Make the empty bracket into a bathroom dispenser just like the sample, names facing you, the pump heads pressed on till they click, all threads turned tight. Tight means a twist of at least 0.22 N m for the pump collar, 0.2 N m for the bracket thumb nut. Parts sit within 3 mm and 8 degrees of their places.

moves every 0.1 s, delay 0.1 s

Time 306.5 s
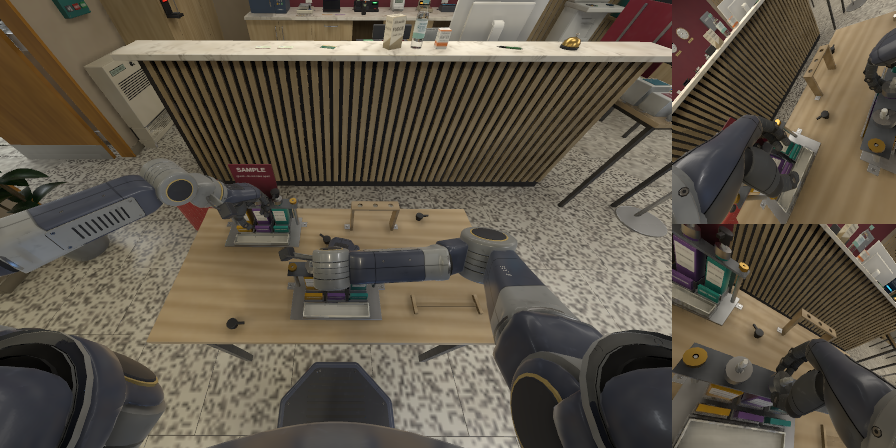C552 R504644324499600500526500597027t515525625i524567626m506569626r490543556l478541551e576598304 L449622348500600500442500418041t515481624i524425626m506425626r490460566l479461559e381559270 E500552

hold
R501499499t503519495i498490498m500490497
R501499499500499500500t501506499i500497499m500497499
R501499499500493500500t500499500i500501500m500501500
R501499499500472500500t500498500i500502500m500502500e528484499
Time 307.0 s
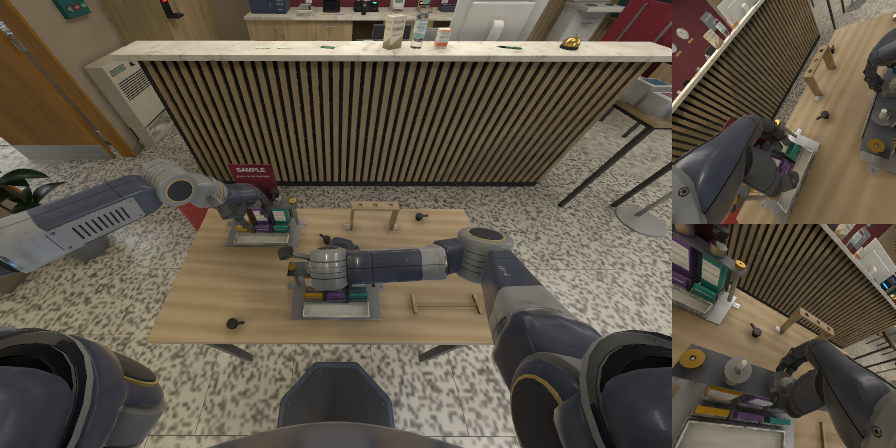C552 R504644324500600500524500597029t515524625i524568626m506569626r490543556l478541551e576598305 L449621348500600500442500418041t515481624i524425626m506425626r490460566l479461559e381559270 E500552

R501499499500451500500t500497500i500503500m500503500
R502500498500443500500t500497500i500504500m500504500e555462491 L502499499
R502500498500443501500
R501499498500450501500t500498500m500501500r500500501e532454495
R500499498500457501500r500500503l500500502
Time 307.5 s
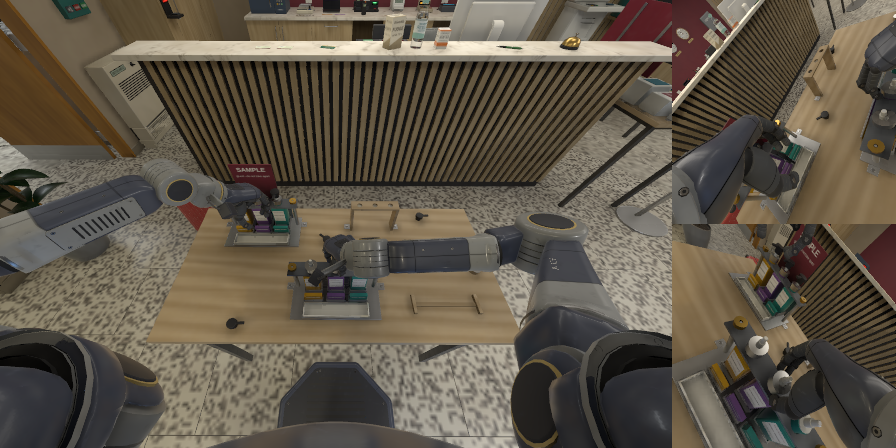C552 R503645324501600500438501578038t515520625i524573626m506574626r490543556l478541551e598577302 L449621348500600500442500418041t515481624i524425626m506425626r490460566l479461559e380559270 E500552

R500499498500462501500t500500499r500499503l500499503
R500499499500469501500t500501500i500499500m500499500r500498506l501498506
R501499500500476501500r500500504
R501499501500479501500t500501500m500499499r500500504l500500503
R500499501500479501500r500500503l500500502e503515498
